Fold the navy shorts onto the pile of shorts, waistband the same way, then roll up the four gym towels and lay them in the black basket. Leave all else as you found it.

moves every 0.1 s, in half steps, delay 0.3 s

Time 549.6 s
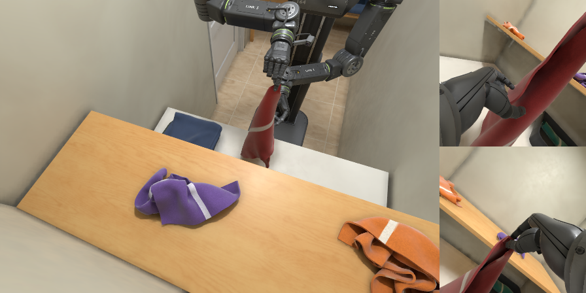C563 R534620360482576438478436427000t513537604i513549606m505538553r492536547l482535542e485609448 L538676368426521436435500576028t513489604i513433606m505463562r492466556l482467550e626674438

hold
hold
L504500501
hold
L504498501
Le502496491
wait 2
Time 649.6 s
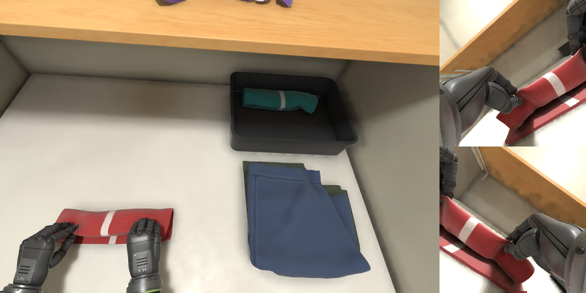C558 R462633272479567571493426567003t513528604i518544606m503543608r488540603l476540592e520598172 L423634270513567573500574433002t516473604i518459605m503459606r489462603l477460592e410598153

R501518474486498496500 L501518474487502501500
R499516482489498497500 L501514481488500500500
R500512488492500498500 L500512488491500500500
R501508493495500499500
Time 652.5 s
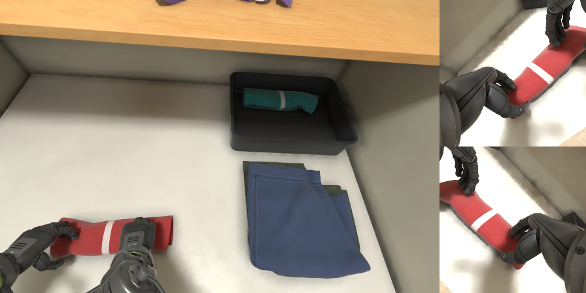C558 R462632263492600495480503598039t513513604i518565606m503565605r490565602l477567592e529590193 L424632261509600496490497401039t513486604i518436606m503435605r489435602l477433592e382598174

hold
R503498501t500495500i500506500m500506500r500506500l500506500 L498496501t500506500i500494500m500494500r500494500l500494500
R504496502t500489500i500512500m500511500r500512500l501508500 L497494502t500512500i500488500m500489500r500488500l500492500
R506492506t500484500i500516500m500516500r500516500l501511498 L494492506t500516500i500484500m500484500r500484500l500489498
R506492510t500482499i500516499m500517500r500516500l500512496 L492492509t500518499i500483499m500483500r500485500l500488496
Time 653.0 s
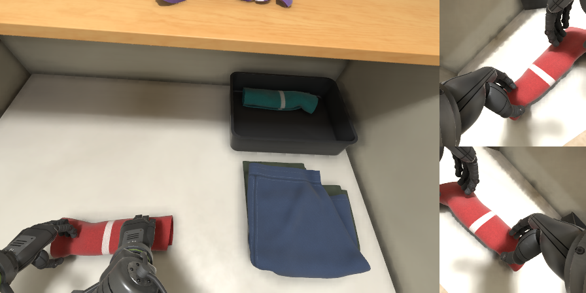C558 R462631263492600495479503598039t513513604i518565606m503565605r490565602l477567592e529589194 L424631261509600496490497401039t513486604i518435605m503435605r489435602l477433592e382598174

R505492513498500501500t500486499i500511499m500514500r500514500l499512494 L492492514t500514498i500488499m500486500r500487500l500489495
R504494516i500508499 L493494516i500492499r500491500l500492496
R502494515 L496496516t500503499
R499496514497500499500e498490520 L499498514497500499500
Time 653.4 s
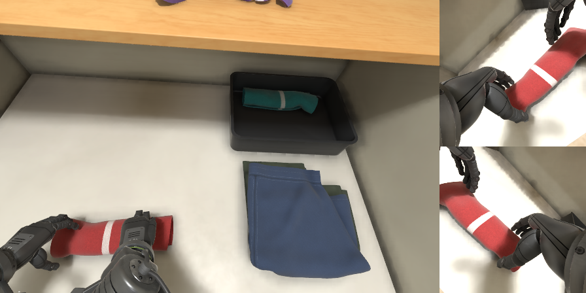C558 R463630264492600495479503598071t513498605i518581606m503581605r490581603l477579590e529589195 L423630262509600496490497401072t513503605i518418605m503418605r489419603l477420590e381597175

R500498512 L500498512
R500500509 L499498507
hold
L500498500
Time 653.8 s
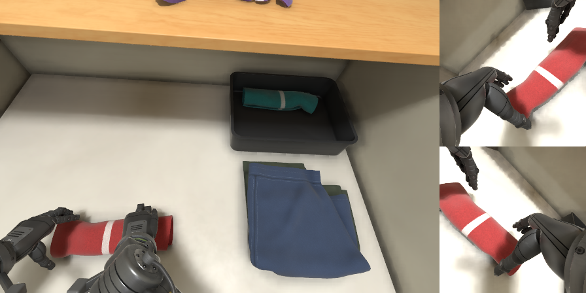C558 R463629267492599494479504598081t513490603i518588605m503589605r490590603l477585587e529588197 L422630265509600496490496401081t513510603i518410604m503410605r489410603l477414587e381597178

R499498498
hold
hold
hold
hold
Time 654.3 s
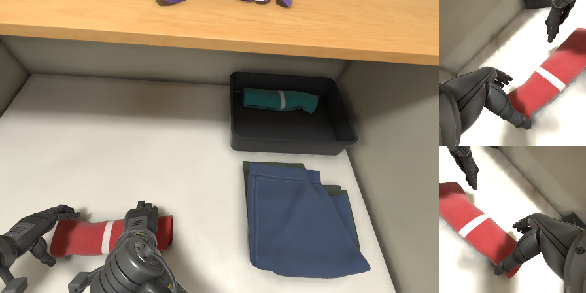C558 R463629268492599493480505598081t513490603i518587605m503590605r490590603l477585587e529587198 L422630266509599495490495401081t512510603i518410604m503410605r489409603l477414587e382597179

hold
L501496497
hold
hold
hold
L499500498
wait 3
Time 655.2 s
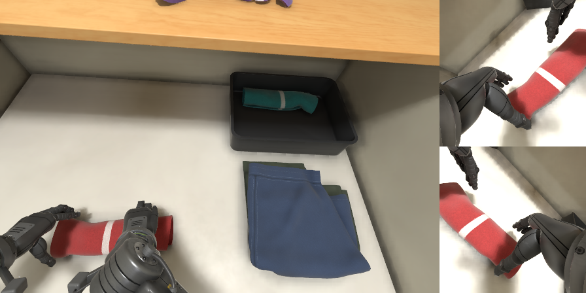C558 R463629268492599493480505598081t513490603i518587605m503590605r490590603l477585587e529587198 L422630266509599495490496401081t512510603i518410604m503410605r489409603l477414587e382597179

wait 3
R503506501 L499504503
R502514503 L497512506498500501500
R504526507497498499500 L496524509
R502534508 L496534509496500500500
R503540505 L497542506
R501542502 L498544504
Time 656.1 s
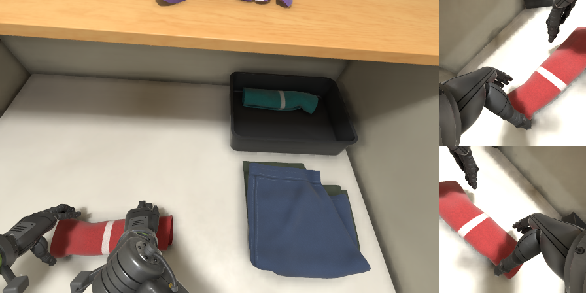C558 R463631269492599493480505598081t513490603i518587605m503590605r490590603l477585587e528587198 L422631267509599494490495401081t512510603i518410604m503410605r489409603l477414587e382597179

R502542499 L500542500
R501538497 L501536497
R501530497 L501528497
R499520498 L501522497
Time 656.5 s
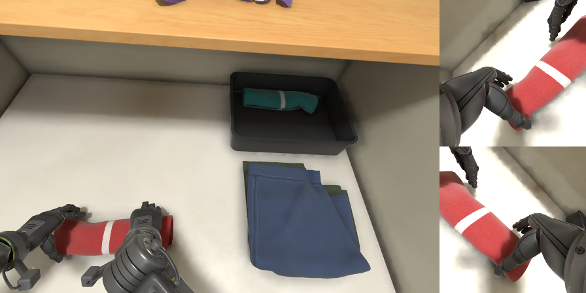C558 R464637270492599492479506597081t513490603i518587605m503590605r490590603l477585587e527588198 L422637268509599492490493401081t512510603i518410604m503410605r489409603l477414587e382597180

R500512500
hold
hold
hold
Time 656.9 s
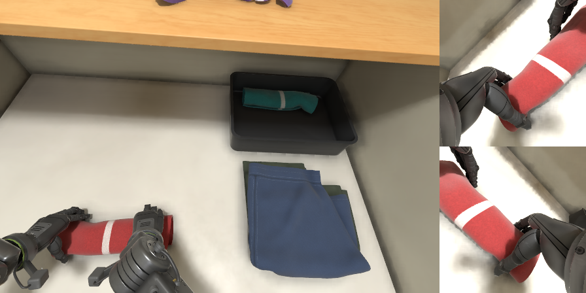C558 R464642270492599492479506597081t513490603i518587605m503590605r490590603l477585587e526589198 L422642268509599492490493401081t512510603i518410604m503410605r489409603l477414587e383597180

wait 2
Rt500506501i500498500m500498500r500498500l500497502 Lt500493502i500502501m500503500r500503500l500502501
R501498497t500512501i500492500m500492500r500492500l500493504 Lt500487501i500508501m500508500r500508500l500506503
Rt500515501i500489500m500488500r500488500l500489504 Lt500484501i500512501m500513500r500512500l500510505
Rt500512500m500488500r500490499l500489503 Lt500488500i500513500m500513500r500510499l500511503
Rt500512500i500491500m500488500r500490499l500488501 Lt500488500i500511500m500512500r500510499l500512502
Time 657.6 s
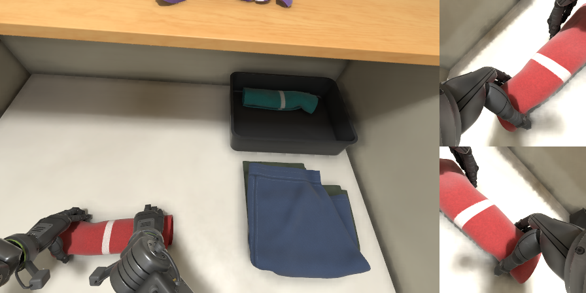C558 R464643270492599492479506598081t513491604i518586605m503589605r490590603l477585588e525589198 L422643268509599492490493401081t513509603i518411604m503411605r489410603l477414587e383597180

Rt500513500i500488500m500488500r500489500l500492499 Lt500488500i500512500m500512500r500511500l500511500
Rt500508500i500488500m500488500r500488500 Lt500494500i500512500m500512500r500512500l500505500
Rt500505500i500494500m500495500r500490500l499501499 Lt500496500i500505500m500505500r500510500l500504500
Rt500503500i500495500m500495500r500495500l499500500 Lt500497500i500505500m500505500r500505500
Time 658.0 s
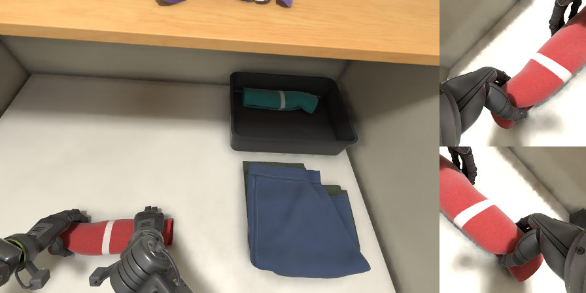C558 R464643270492599492479506598055t513507605i518575605m503575605r490576602l477569593e526589197 L422643268509599492490493401054t512493604i518426605m503426605r489424602l477428592e383597180

Rt500513498i500493499m500497499r500494500l500497500 Lr500503500
Rt502529491i499484496m500492498r500495500l500495500 Lt500496500
Rt504537485i499479494m501489497r500494500l500495500 Lt501486498i500507499m500504499r500506500l500504500
R501500497t502525490i499485496r500495500l500495500 Lt502470491i499516496m500508498
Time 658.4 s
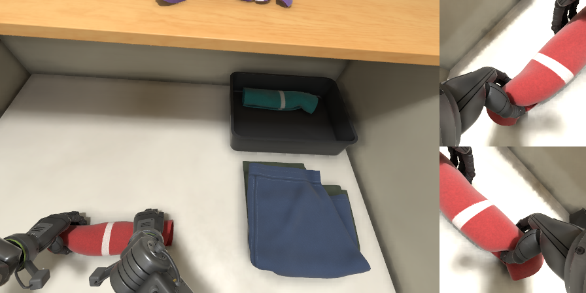C558 R464643270492599492479506598038t513514605i518565606m503565605r490564602l477565592e526589197 L422643268509599492490493401041t513488605i518434605m503435605r489436602l477435592e383597180

R501500497t500511497i500491499m500495500r500494500l500495500 Lt504463485i499521494m501511497r500506500l500505500
Rt500504499i500493499m500497500r500495500l500495500 L498502497t502475490i499516496r500505500l500505500
Rt499502500i500494499m500497500r500495500l500496500 Lt501488497i500509499m500505500r500505500l500505500
Rt499502500i500494499r500496500l500496500 Lt500493499m500504500r500506500l500505500
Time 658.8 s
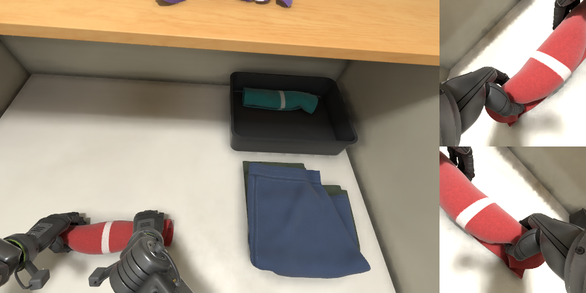C558 R464642270492599492479506598013t514531601i517557604m504557604r490558602l477560592e526589197 L422642268509599493490493401025t514478603i518440605m503439605r489440602l477439592e383597180

Rt499501500i500495499m500498500 Lt500494499i500508499r500506500l500504500
Rt499501500m500499500r500497499 Lt500496499i500506499m500504500l500504500
Rt498500500i500497500 Lt499497499i500505499m500503500r500504499
R499496498t498499500 L499500498503500501500t499499500i500504499m500502500r500504499
